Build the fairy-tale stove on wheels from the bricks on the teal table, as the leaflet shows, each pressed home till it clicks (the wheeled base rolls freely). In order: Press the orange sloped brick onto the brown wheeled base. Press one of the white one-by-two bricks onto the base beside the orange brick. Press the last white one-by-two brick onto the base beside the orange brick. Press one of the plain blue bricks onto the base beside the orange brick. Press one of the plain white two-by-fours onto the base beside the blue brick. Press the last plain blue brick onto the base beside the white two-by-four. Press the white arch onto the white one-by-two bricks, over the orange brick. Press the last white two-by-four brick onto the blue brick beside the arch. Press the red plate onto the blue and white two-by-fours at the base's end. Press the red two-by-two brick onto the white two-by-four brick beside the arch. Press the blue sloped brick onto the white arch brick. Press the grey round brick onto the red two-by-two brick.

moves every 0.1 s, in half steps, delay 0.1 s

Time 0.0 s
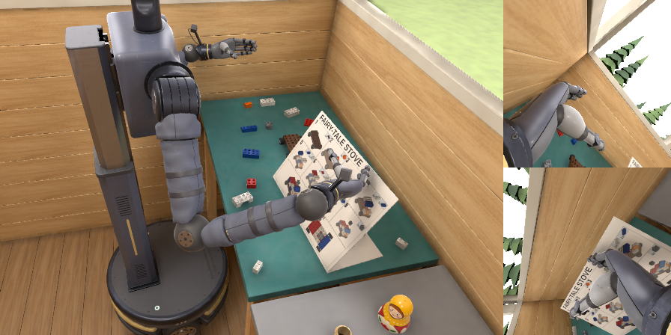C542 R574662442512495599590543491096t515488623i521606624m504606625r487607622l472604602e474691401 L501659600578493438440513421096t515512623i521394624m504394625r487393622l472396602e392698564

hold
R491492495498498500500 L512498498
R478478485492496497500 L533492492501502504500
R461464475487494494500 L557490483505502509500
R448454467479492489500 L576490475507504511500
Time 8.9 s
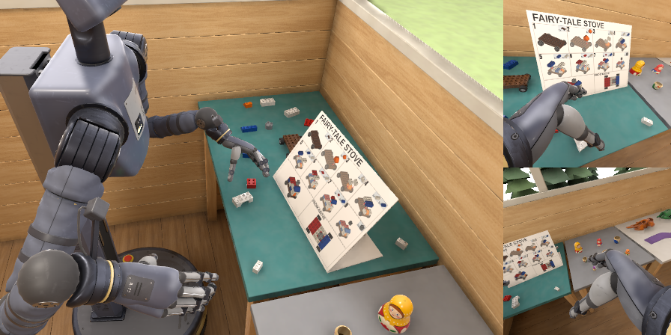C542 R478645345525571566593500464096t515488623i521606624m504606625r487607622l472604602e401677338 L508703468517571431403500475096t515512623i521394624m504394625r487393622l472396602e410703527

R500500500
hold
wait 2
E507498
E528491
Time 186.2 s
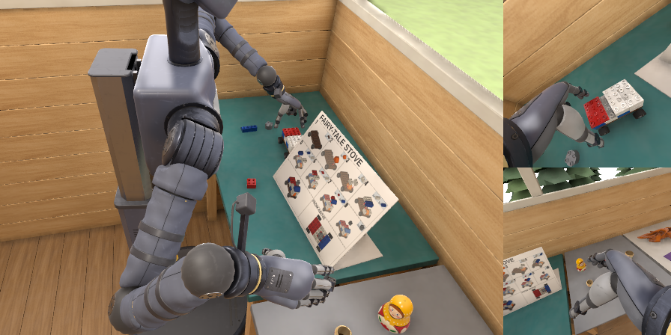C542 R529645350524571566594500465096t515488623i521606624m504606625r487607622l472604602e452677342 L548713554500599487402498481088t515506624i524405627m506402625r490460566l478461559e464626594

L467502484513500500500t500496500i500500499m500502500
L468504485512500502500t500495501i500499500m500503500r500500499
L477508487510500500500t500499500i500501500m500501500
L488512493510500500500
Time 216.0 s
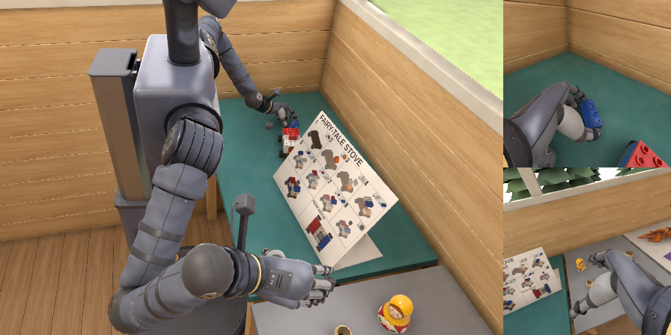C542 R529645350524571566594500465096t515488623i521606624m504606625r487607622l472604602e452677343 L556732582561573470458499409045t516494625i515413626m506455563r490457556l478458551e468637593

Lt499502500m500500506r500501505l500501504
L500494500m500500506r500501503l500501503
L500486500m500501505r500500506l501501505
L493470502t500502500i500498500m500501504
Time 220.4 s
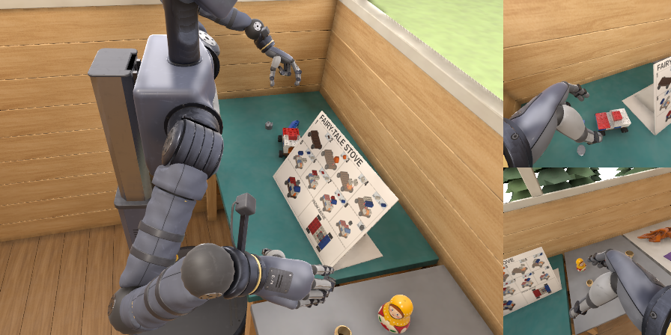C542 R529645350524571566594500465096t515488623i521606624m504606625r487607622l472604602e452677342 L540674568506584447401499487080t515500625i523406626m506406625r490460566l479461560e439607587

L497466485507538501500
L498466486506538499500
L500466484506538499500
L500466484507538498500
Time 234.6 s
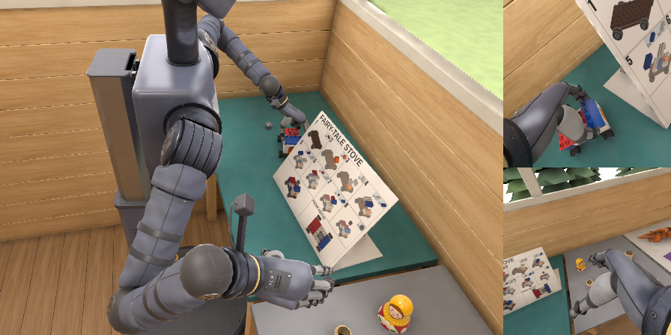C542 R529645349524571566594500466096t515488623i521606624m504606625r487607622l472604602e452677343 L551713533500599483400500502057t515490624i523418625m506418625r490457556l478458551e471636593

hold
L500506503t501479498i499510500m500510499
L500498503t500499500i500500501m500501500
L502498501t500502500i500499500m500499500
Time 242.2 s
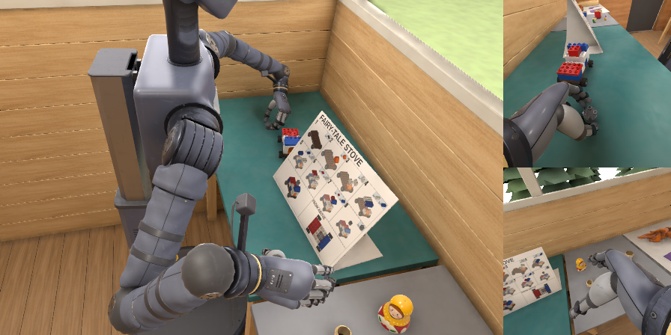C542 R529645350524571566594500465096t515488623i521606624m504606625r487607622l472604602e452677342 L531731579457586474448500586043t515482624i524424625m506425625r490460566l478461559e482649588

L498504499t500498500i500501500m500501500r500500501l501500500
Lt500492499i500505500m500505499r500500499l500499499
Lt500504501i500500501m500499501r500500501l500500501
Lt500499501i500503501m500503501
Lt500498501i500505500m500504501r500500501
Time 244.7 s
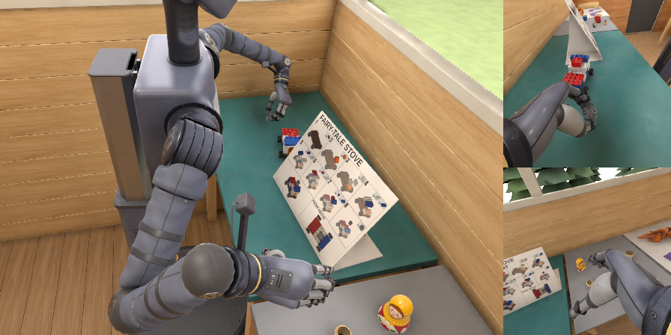C542 R529645350524571566594500465096t515488623i521606624m504606625r487607622l472604602e452677342 L531720579457586474448500586025t515473624i524434626m506433625r490459557l478459551e478643591

L514464470500490500500
L523446452501482498500
L528438438501474498500
L532440434500468500500t502484496r500499499
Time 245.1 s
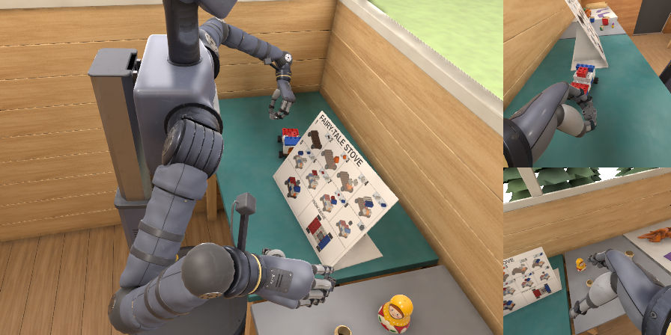C542 R529645350524571566594500465096t515488623i521606624m504606625r487607622l472604602e452677342 L535712571460587471441500580025t515473624i524434626m506433625r490458556l478459551e475639592

L532448431500464500500t503482495i499511497m500507498
L534454428498460499500t503480494m500508497
L535458423498460499500t503479494i498512496m500509497
L535468423498468499500i498512496
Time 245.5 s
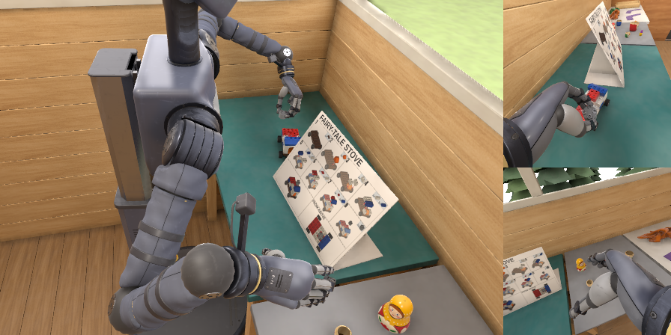C542 R529645350524571566594500465096t515488623i521606624m504606625r487607622l472604602e452677342 L543701556469587461421500562025t515473624i524434626m506433625r490457556l478459551e468630593

L536480426498478499500
L531496438500486500500t502485496i499509498m500505498l500500499
L523510455500492500500
L511516476
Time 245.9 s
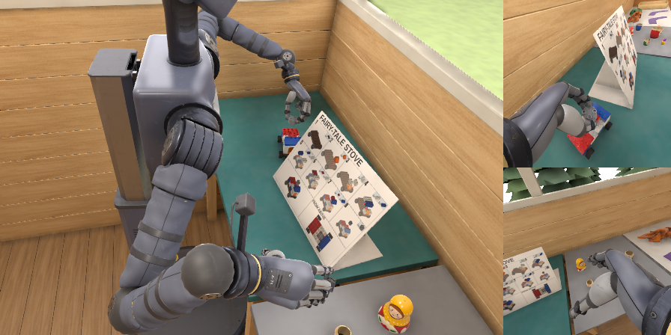C542 R529645349524571566594500465096t515488623i521606624m504606625r487607622l472604602e452677342 L550698541475587457413500549025t515473624i524434626m507433625r490457556l478458551e469630593

L503518492
L500514500501498498500
L500510500
L500506500500500500500
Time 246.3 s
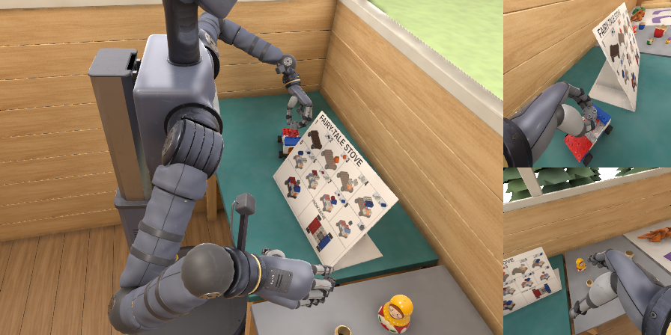C542 R529645350524571566594500465096t515488623i521606624m504606625r487607622l472604602e452677342 L551701539477587457412500548025t515473624i524434626m507432625r490457555l478459550e470633593

hold
hold
hold
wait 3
L499510502
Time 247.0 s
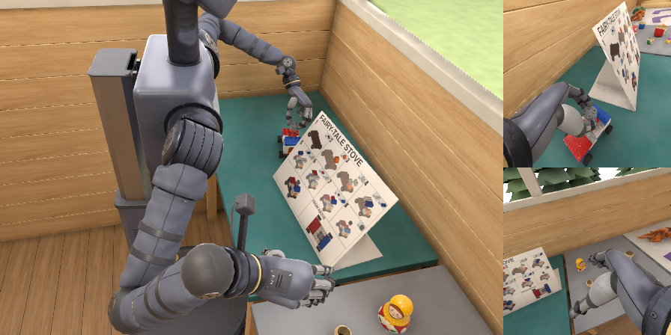C542 R529645350524571566594500465096t515488623i521606624m504606625r487607622l472604602e452677342 L551701539476587457412500548025t515473624i524434626m507432625r490457555l478459550e471633593

L499520502
L499524502
L499524502498500499500
L500520500
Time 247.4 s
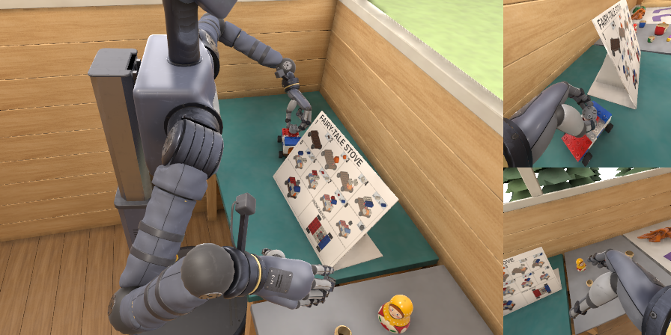C542 R529645350524571566594500465096t515488623i521606624m504606625r487607622l472604602e452677342 L551706540477587457412501548025t515473624i524434626m507432625r490457555l478459550e471635593

L500516500
L500508500500494500500
L502504501500490500500
L503504500500504500500t502483496i498511497m499507498
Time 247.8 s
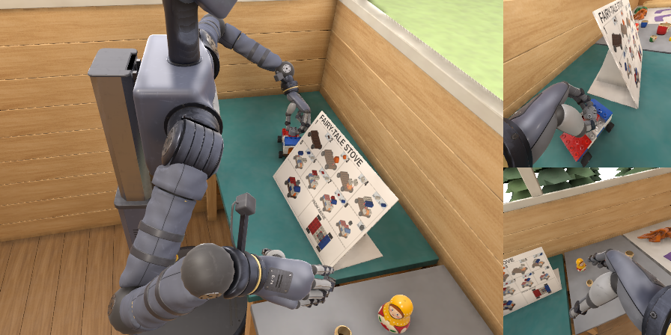C542 R529645350524571566594500465096t515488623i521606624m504606625r487607622l472604602e452677342 L551708540478587456411501546025t516473624i524434626m507433625r490457555l478459550e471636593

L503504500500516500500t502481495
L502504501500504500500t502479494i498513496m499508497
L499502502502486501500
L496502499502496501500
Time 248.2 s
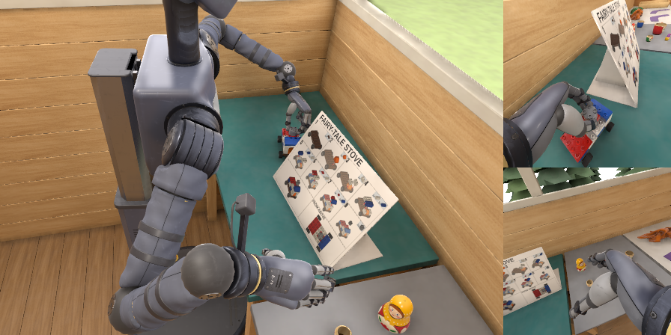C542 R529645350524571566594500466096t515488623i521606624m504606625r487607622l472604602e452677342 L551708540477587456412501548025t516473625i524434626m506434625r490457555l478459550e472637592

L497504500500514500500
L497504500500504500500
L496504502500484500500
L497504500500490500500
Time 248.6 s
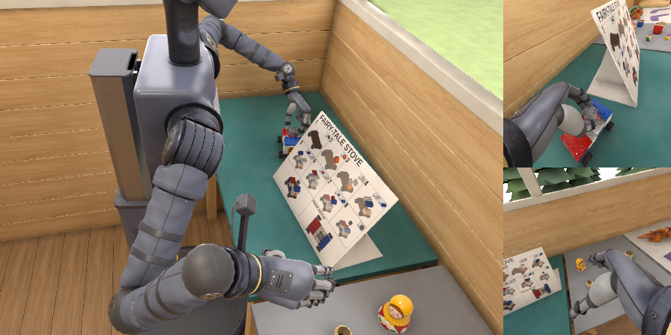C542 R529645350524571566594500465096t515488623i521606624m504606625r487607622l472604602e452677342 L551708540478587456411501546024t515473624i524434626m506433625r490457555l478459550e471635593

L500508500500504500500
L503514500500508500500e514506498
L502518501e508504499
hold
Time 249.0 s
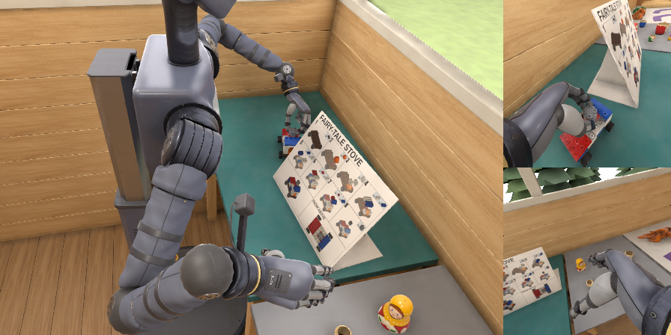C542 R529645349524571566594500465096t515488623i521606624m504606625r487607622l472604602e452677342 L551709539477587456412501548024t516473625i525434626m506433624r490457555l478459550e472636593

L499512502502500501500
hold
hold
Lt500475492i497515495m500508498l500500501
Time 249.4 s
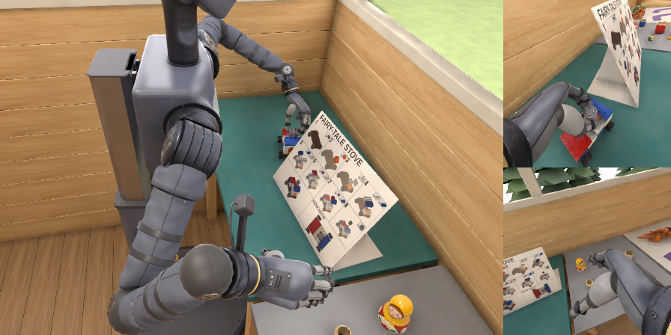C542 R529645349524571566594500465096t515488623i521606624m504606625r487607622l472604602e452677342 L551709539477587456412501548024t517473625i525434626m506434624r490457555l478459550e473636593

L499514502t502465486i496520493m500513496r500500501
L499520502t502464485i496521492m500514495
L499524502
L499526502503500500500i497519493m499515493
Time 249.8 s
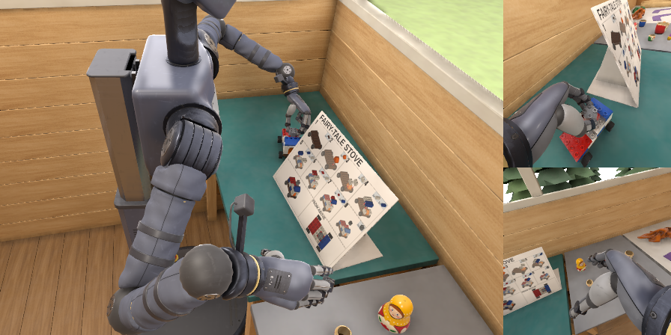C542 R528645349524571566594500466096t515488623i521606624m504606625r487607622l472604602e452677342 L551709539477587456412501548024t517473624i524434626m507434624r490457556l478458551e473636592

L499528502
L499528504500500503500
L499526504496500505500
L499522504499498504500
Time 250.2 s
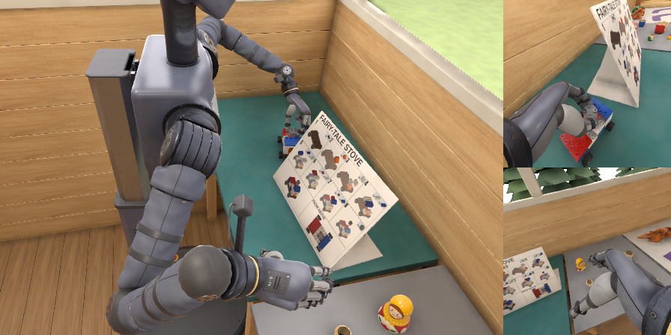C542 R528645349524571566594500466096t515488623i521606624m504606625r487607622l472604602e452677342 L551709539477586455413502549024t517472624i525434625m506434624r490457556l478458551e473637592

L499518502503498502500
L499518502
L499518502503500500500
hold
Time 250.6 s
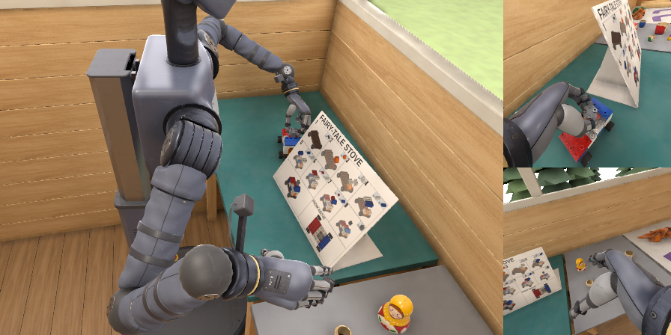C542 R528645349524571566594500465096t515488623i521606624m504606625r487607622l472604602e452677342 L551709539477587456412501548024t517472624i525434625m506434624r490457556l478458551e473637592

hold
hold
L500510503t501481494i498510497m500508497
L500502503t499500500i500501500m500501500
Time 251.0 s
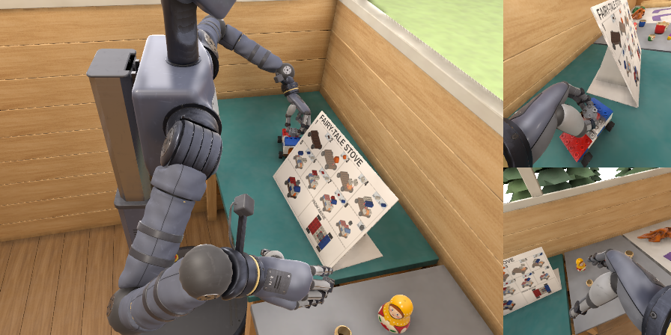C542 R528645349524571566594500465096t515488623i521606624m504606625r487607622l472604602e452677342 L551709539477587456413501548024t517472624i525434625m506434624r490457556l478458551e473637592

L499500502t500502500i500499500m500499500
Lt500502500i500497500m500497500
L497500500t500503500i500496500m500496500
L500496500t500507500i499493500m500492501r500501502l500500501
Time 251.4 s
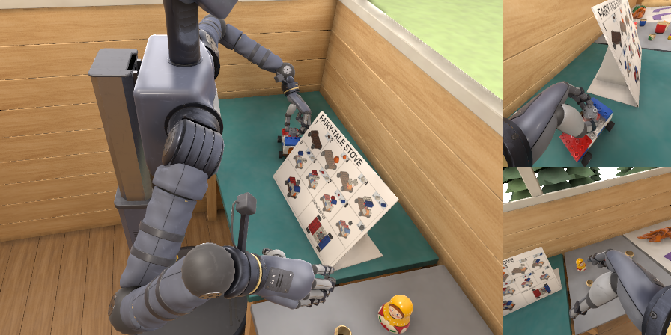C542 R529645350524571566594500465096t515488623i521606624m504606625r487607622l472604602e452677342 L551709540477587457412501548029t517475624i525431626m506431624r490457556l478458551e472636593

L500490500t499506500m500493501r500502504l500500503
L502480501t499503500i499497500r500501503l501502505
L504464508t499503500i499498500r500503504l501501503
L509450515t499502500r500501505l501502504
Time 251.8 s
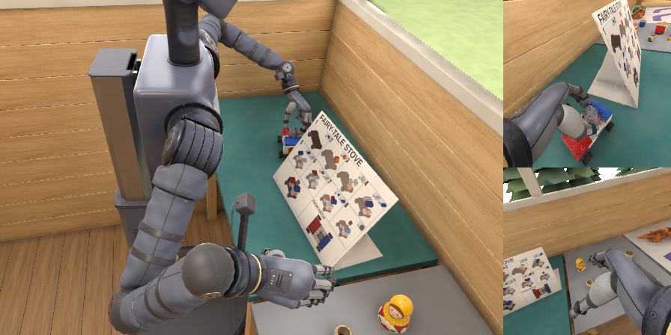C542 R529645350524571566594500465096t515488623i521606624m504606625r487607622l472604602e452677342 L551706540477587457412501548041t516481625i524425626m506424625r490459560l478460555e472635593

L511450519
L511458519i500499500r500499503l501501503
L507478513r500500502
hold
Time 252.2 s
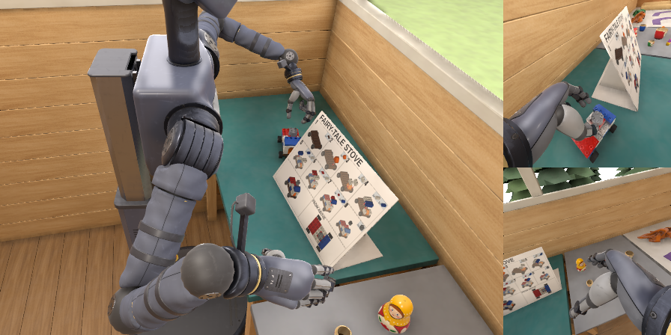C542 R529645350524571566594500465096t515488623i521606624m504606625r487607622l472604602e452677342 L553696544477587457412501548044t516483625i524424626m506424625r490460565l479461559e470632593

L500500500r500500501l500500501
hold
L498498499t499504500i500496500m500496500
L494484498t499512500i500488500m500487500
L487466497t500517500i500483500m500483500
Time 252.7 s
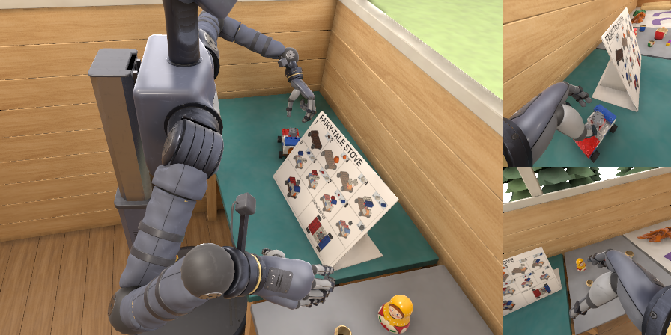C542 R529645350524571566594500465096t515488623i521606624m504606625r487607622l472604602e452677342 L553696544477587457412501548048t515485625i524422626m506422625r490460566l479461560e470631593

L478448493t500514500
L469436488m500493500
L461430485
L457430484
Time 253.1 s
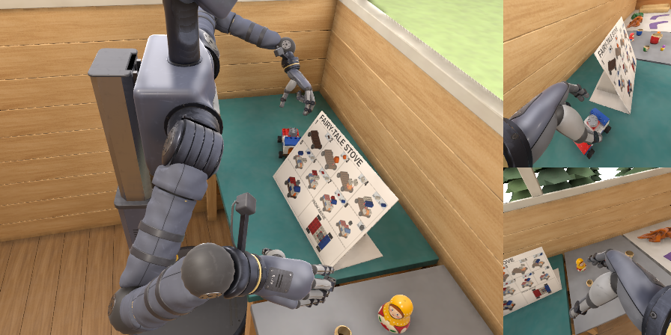C542 R529645350524571566594500466096t515488623i521606624m504606625r487607622l472604602e452677342 L548684542477587457412501548080t515501625i524406626m506406625r490460566l479461560e465625594

L457440484
L460450483
L463466486
L469482488
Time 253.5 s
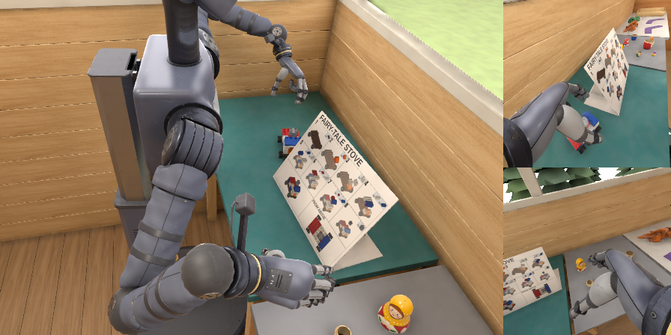C542 R529645350524571566594500465096t515488623i521606624m504606625r487607622l472604602e452677342 L539672539477587457412501548080t515501625i524406626m506406625r490460566l479461560e456614593

L478496493
L488504496
hold
L498502499
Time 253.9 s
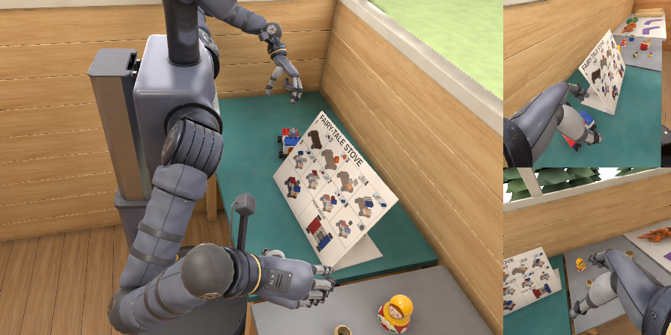C542 R529645350524571566594500465096t515488623i521606624m504606625r487607622l472604602e452677342 L534671537477587457412501548080t515501625i524406626m506406625r490460566l479461560e452609591

hold
hold
hold
hold
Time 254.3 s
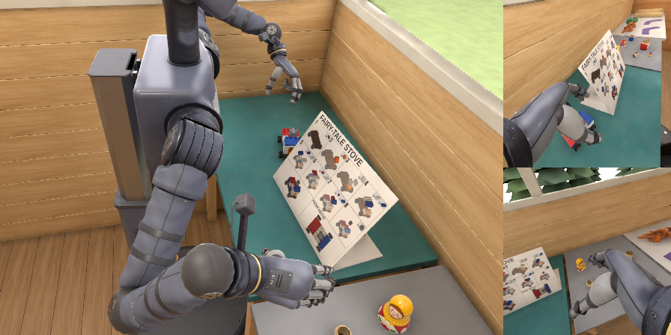C542 R529645350524571566594500465096t515488623i521606624m504606625r487607622l472604602e452677342 L534671537477587457412501548080t515501625i524406626m506406625r490460566l479461560e452609591

hold
hold
hold
hold
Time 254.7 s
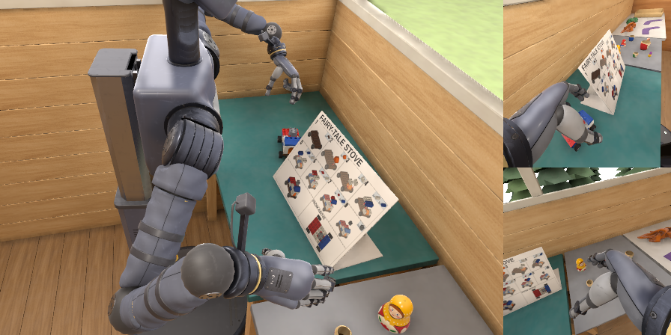C542 R529645350524571566594500465096t515488623i521606624m504606625r487607622l472604602e452677342 L534671537477587457412501548080t515501625i524406626m506406625r490460566l479461560e452609591

done
